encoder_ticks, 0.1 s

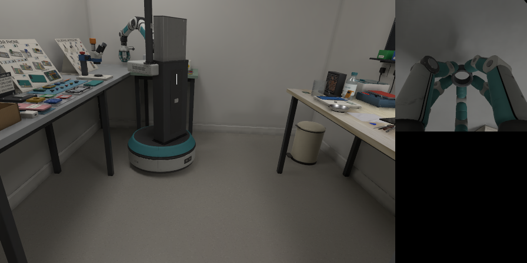R joints 17 54 56 1 69 -123, 737 -203 825, 2 1 -100, -27 96 1, 28, tips 0 -21 146, 22 -8 145, 14 19 145, -12 18 146, -19 -7 146. Torso joints 534. Base. Camera -1370 1404 1097, 53 -76 -38, -81 -59 5
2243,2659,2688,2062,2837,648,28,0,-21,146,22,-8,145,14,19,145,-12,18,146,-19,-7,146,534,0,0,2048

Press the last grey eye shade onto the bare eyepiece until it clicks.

2231,2563,2813,2092,2783,670,13,0,-5,138,2,-1,134,2,2,134,0,-1,133,1,0,134,534,0,0,2048
